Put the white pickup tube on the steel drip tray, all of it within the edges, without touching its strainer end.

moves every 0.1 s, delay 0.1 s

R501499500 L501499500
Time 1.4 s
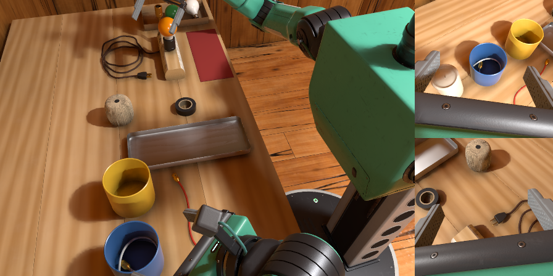C550 R458641472461563433410486540110e549664527 L481624301428556541554509583110e577642224

hold
L501500500
Re501498499 Le502498500
hold
R502500499e503496498 Le505495499
Re504496498 Le505494499
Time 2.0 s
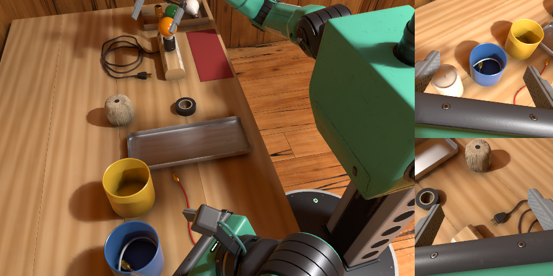C550 R458641472461563433410486540110e549664527 L481624301428556541554509583110e578641224

Re505494497 Le506492499
Re505494497 Le507492500
Re505493497 Le507491500
Re505492496 Le508490500
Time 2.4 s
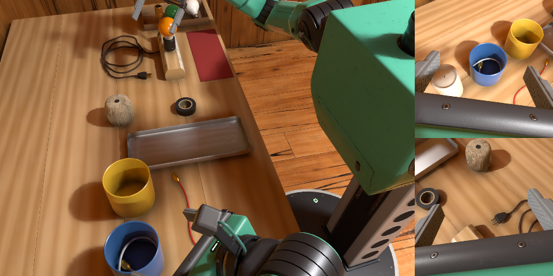C550 R458641472461563433410486540110e552661526 L481624301428556541554509583110e581637223

Re506492496 Le508489500
R501499500e507490496 Le509487500
Re507490496 Le509487500
Re507489495 L501500499e508486500
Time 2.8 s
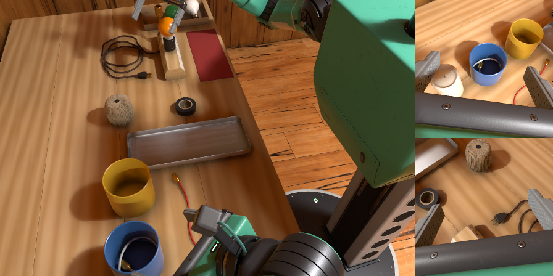C550 R458641472461563433410486540110e554659524 L481624301428556541554509583110e584633223

Re507489495 Le508486500
Re507488495 Le508486500
Re507488495 Le507486501
R501499500e507487495 Le507486501
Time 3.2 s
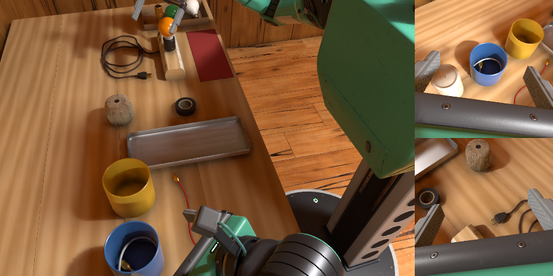C550 R458641472461563433410486540110e557655522 L481624301428556541554509583110e587627223

Re507487495 Le507485501
Re507487495 L501499500e506485501
Re506487495 Le506486501
Re506487495 Le506486501
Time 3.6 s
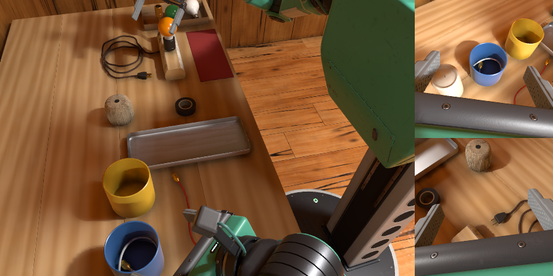C550 R458641472461563433410486540110e560650520 L481624301428556541554508583110e590621223

R501499500e506487495 Le506486501
Re506486495 Le505486502
Re506486495 Le505486502
Re505486495 Le505485502
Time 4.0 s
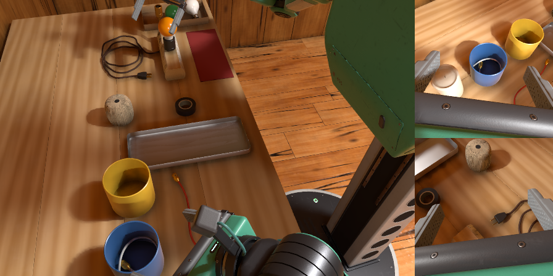C550 R458641472461563433410486540110e564643517 L481624301428556541554509583110e594614224

Re505486495 L501499499e504486502
R501499500e504487495 Le503487502
Re503489496 L501499500e502490502
Re502492497 Le502492501
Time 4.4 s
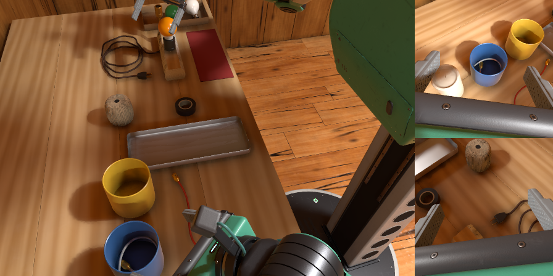C550 R458641472460563433410486540110e566637515 L481624301428556541554509584110e595608225

Re501494498 L501498500e501494501
Le500495501
R501498500
hold
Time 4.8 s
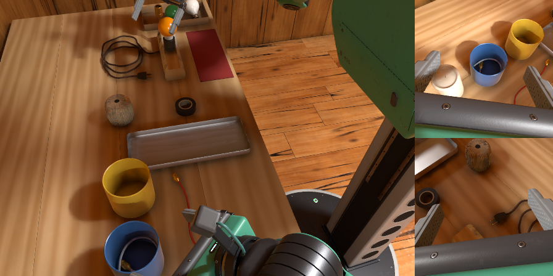C550 R458641472461563433410486540110e567636514 L481624301428556541554509584110e596606225

hold
hold
L501504502501499501500
L501511504502497502500
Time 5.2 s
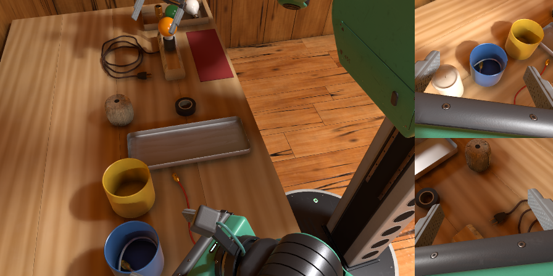C550 R458641472461563433410486540110e567636514 L480625301427555541554509584110e596606225

L501522507503494503500
L501530509504492504500
L501539512505490505500
L500543513506489505500
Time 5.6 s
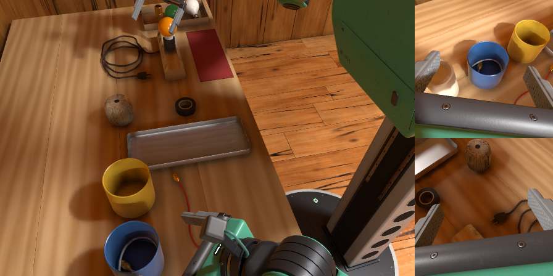C550 R458641472461563433410486540110e567635514 L480635304422550537546507588110e598614228

L499546514506489505500e518559540
L497545513505490505500e522565553
L496543512504492504500e523562559
L495540510503493503500e519552557
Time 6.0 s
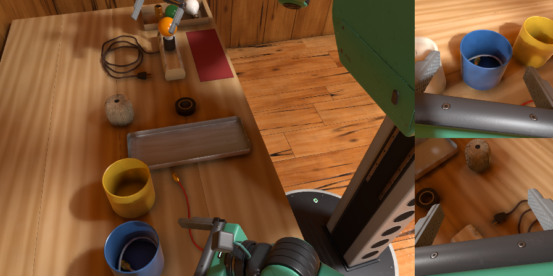C550 R458641472461563433410486540110e567635514 L479656311413542528532502595110e607643250

L494532508502495502500e513538548
L495526506501496502500e508528540
L496518504501498501500e505518528
L498511503e502511519
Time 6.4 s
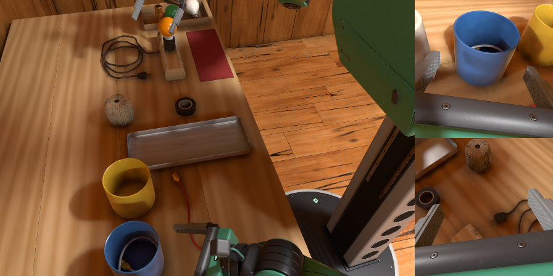C550 R458641472461563433410486540110e567635514 L477668314411539524526500596110e612655266

L499504501e500505509
L501501499500499500500e500502503
L501499499
hold
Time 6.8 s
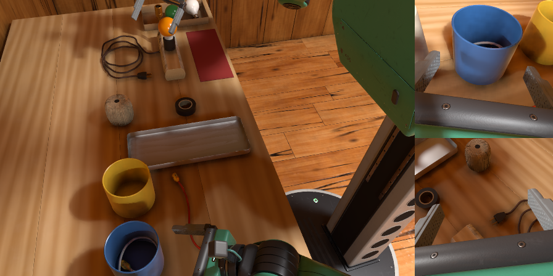C550 R458641472461563433410486540110e567635514 L476669314411539523526500597110e612657269

L500500500
L495502501e496505508
L489505502e492509516
L483507504e487512522
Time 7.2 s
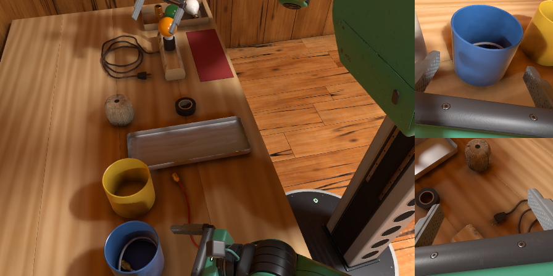C550 R458641472460563433410486540110e567635514 L475670314411539524526500597110e611657270

L480509505e484512524
L479509506e483511525
L479508505e482510524
L480508505e481507518
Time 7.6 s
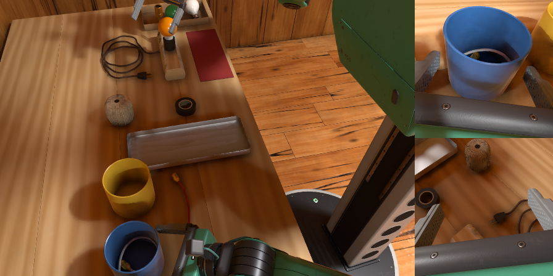C550 R458641472461563433410486540110e567635514 L466674317411539524526500597110e605662279

L481507505
L485506504
L490504502500500500467
L496501500
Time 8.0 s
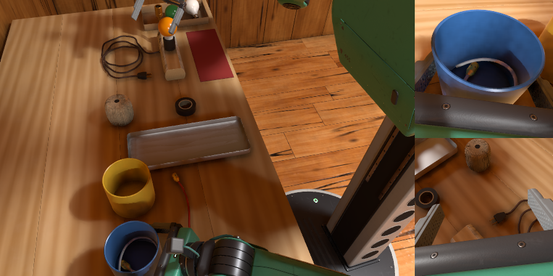C550 R458641472461563433410486540110e567635514 L458677319411539524526500597110e598664285

L500498500
hold
hold
hold
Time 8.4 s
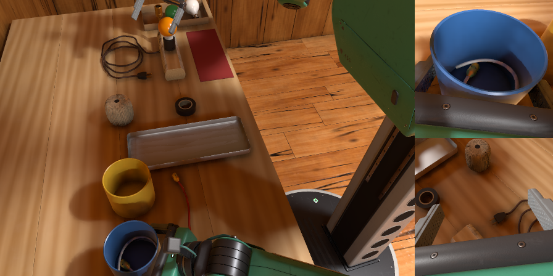C550 R458641472461563433410486540110e567635514 L458677319411539524526500597106e597664285

hold
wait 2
L501498499
L502497499
hold
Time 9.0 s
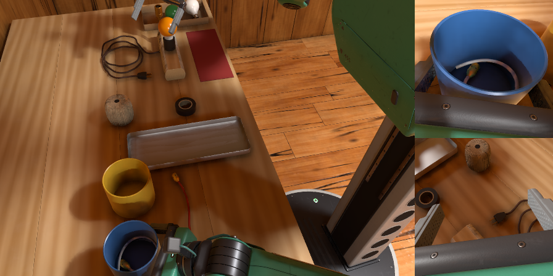C550 R458641472461563433410486540110e567635514 L458677319411539524526500597106e597664285

L502498499
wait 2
L502493500
L503486500
L505477502501500500500
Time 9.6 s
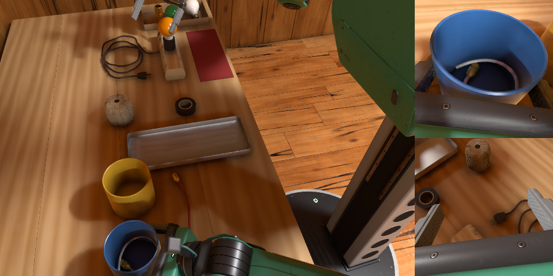C550 R458641472461563433410486540110e567635514 L458675319411539524526500597106e597664285

L508472504501500499500
L509472505501501498500
L509476505501501497500
L507483504
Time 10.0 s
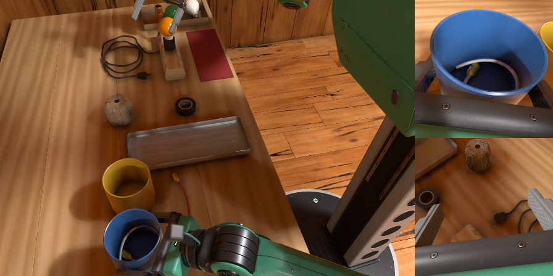C550 R458641472460563433410486540110e567635514 L461665321412541525526498596106e596664285

L505488503501500499500
L504494501
L502497500501500500500
hold
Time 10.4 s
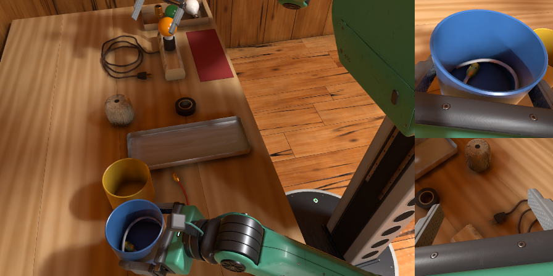C550 R458641472461563433410486540110e567635514 L462661322413543525526497596106e596664286

hold
hold
L506499503502501497500
L512499507504502493500
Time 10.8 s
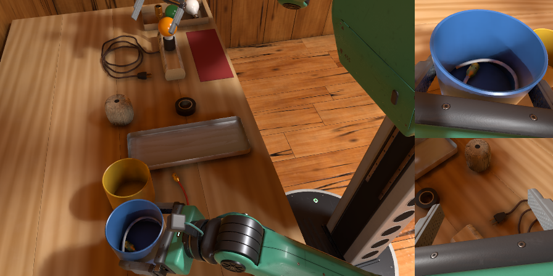C550 R458641472461563433410486540110e567635514 L463661322414544526527495596106e596664285

L518498511505503488500
L523498514507503485500e494496493
L525499516508504483500e493496494
L526499517509504482500e492498496
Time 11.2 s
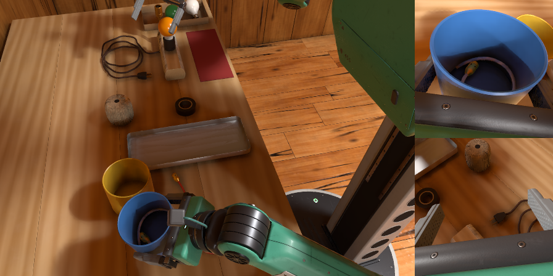C550 R458641472461563433410486540110e567635514 L470661327423555533528483594106e595663284

L526498519509504482500
L526498522509504482500
L525498527509504482500
L524499532509504482500
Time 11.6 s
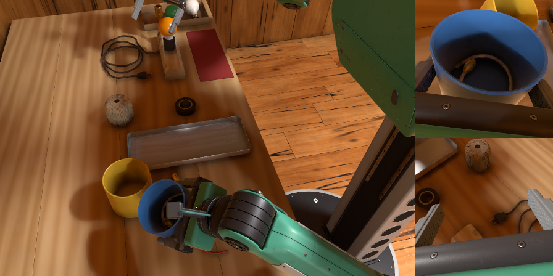C550 R458641472461563433410486540110e567635514 L481661337444569546526462589106e591663284

L521499540509504483500
L519498547508504483500
L516498553508504484500e479504533
L515498557508503485500e480504538
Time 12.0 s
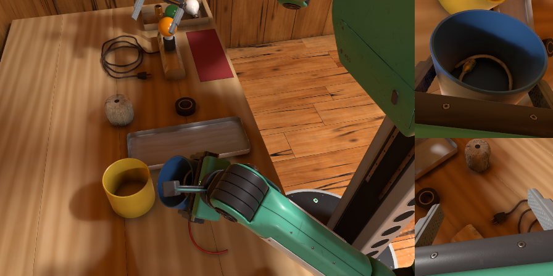C550 R458641472460563433410486540110e567635514 L488660354462574556520448583106e586664291

L513498557507503486500e482503539
L512498556507503486500e483501539
L513497558508503486500e484500540
L513498556507503486500e487499540
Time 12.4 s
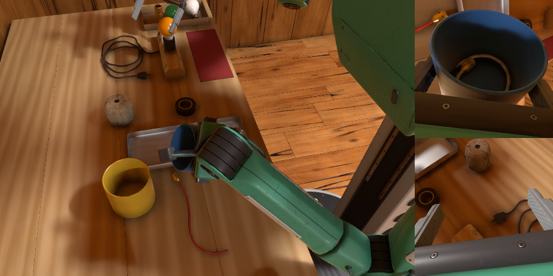C550 R458641472461563433410486540110e567635514 L493660378480573565511436576106e578665307

L513497554507503487500e488497540
L512497550507503488500e491496537
L511497543506503489500e490495526
L508497534504502491500e486494510
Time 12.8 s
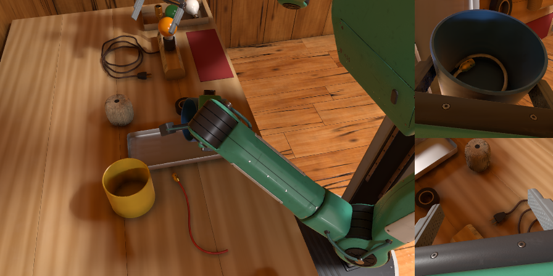C550 R458641472461563433410486540110e567635514 L498659400497569572501428569106e574665323

L506497523503501494500e488495503
L504498514502500497500
L503498506502500498500
hold
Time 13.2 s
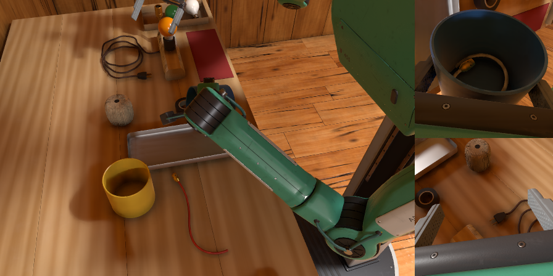C550 R457641472461563433410486540110e567635514 L499659410503566575497425567106e570663326

hold
hold
hold
L502501500501500497500e497499498
L503504500502500493500e495499495
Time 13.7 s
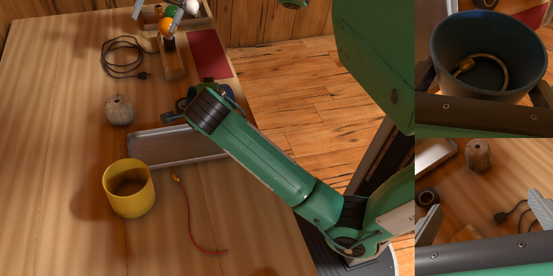C550 R458641472461563433410486540110e567635514 L499659410504566575496425566106e570663326

L505509499504500488500e494499492
L506511499505500485500e497499497
L506512499506500483500
L506510500506500482500
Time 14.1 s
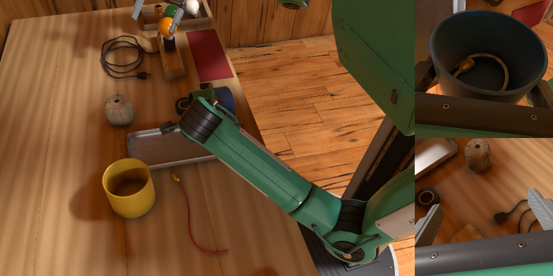C550 R457641472461563433410486540110e567635514 L501663410516560579482423562106e569663325

L505509499506500481500e495498501
L503506499506500482500e490496495
L500503498505500482500e489496497
L499500497505500482500e487495498
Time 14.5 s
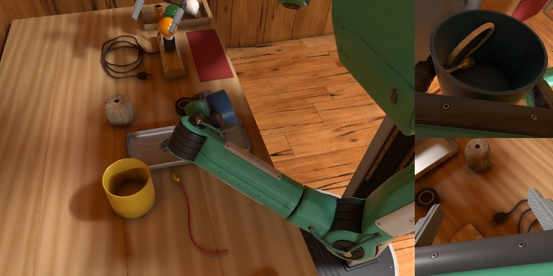C550 R458641472460563433410486540110e567635514 L502667410530547583462426555106e567662324

L500497498506500483500e488495495
L502496498505500485500
L509496500504500488500
L516496502503500491500
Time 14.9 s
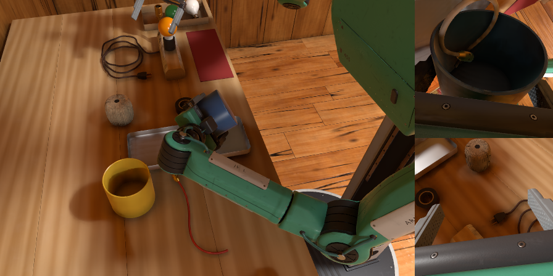C550 R457641472461563433410486540110e567635514 L502666409539532586445433550106e565661323

L521496504502500494500
L521495504
L521492503
L519489503
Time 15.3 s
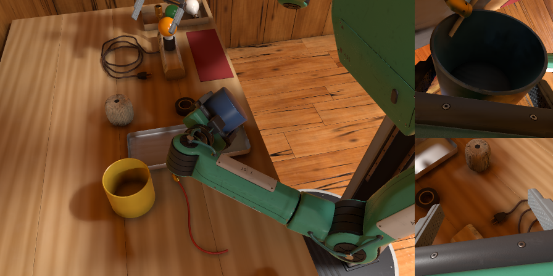C550 R458641472461563433410486540110e567635514 L509665411541528587440436549106e570663324

L515488502500501501500
L510489501
L506493500500500501500
hold
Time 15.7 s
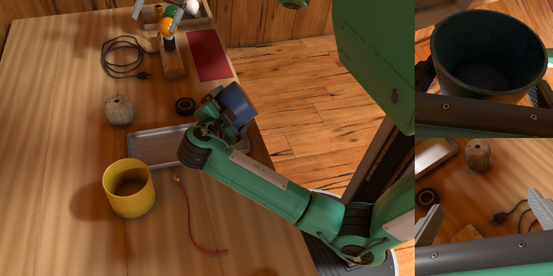C550 R458641472461563433410486540110e567635514 L515661412542528586441436549106e573664323

hold
hold
hold
hold
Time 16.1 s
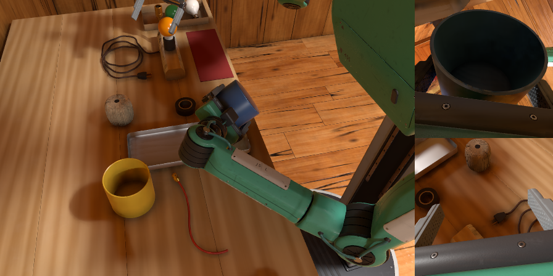C550 R458641472461563433410486540110e567635514 L515661412541528587441436549106e574664323

hold
L497496499499500504500
L493493498498500508500
L487488497496500513500e485495498
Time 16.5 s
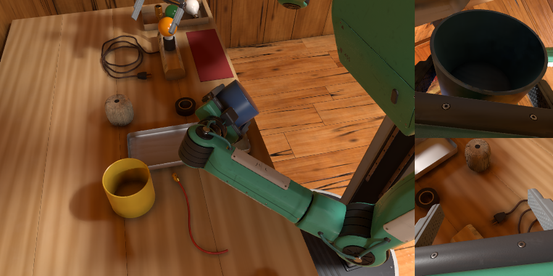C550 R458641472461563433410486540110e567635514 L515660412541530586442435549106e573664323

L483485496495500516500e481493497
L481483494495500518500e479492494
L481485491495500518500e480492490
L483489484494499518500e484493485
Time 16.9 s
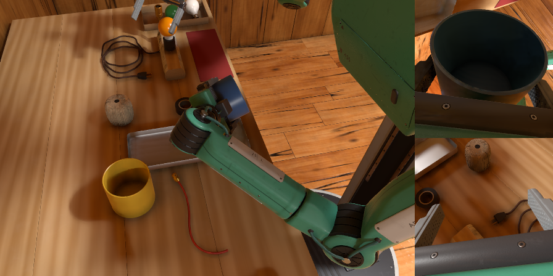C550 R458641472461563433410486540110e567635514 L508655411533543584457428554106e566662321

L485493477493499518500e489494480
L488499467493499518500e496497473
L489502459493498518500e501498467
L491505455493498517500e506499465
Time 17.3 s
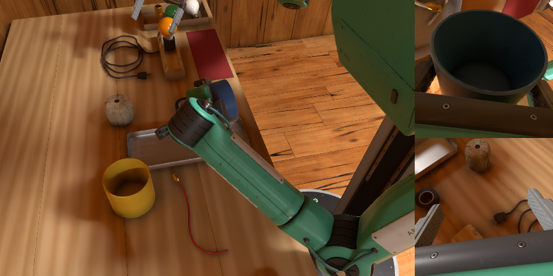C550 R458641472461563433410486540110e567635514 L500653399516560578479425562106e563660308

L491505455492498517500e508498465
L490505454492498517500e510497465
L490505454492498518500e512497465
L490505454492498518500
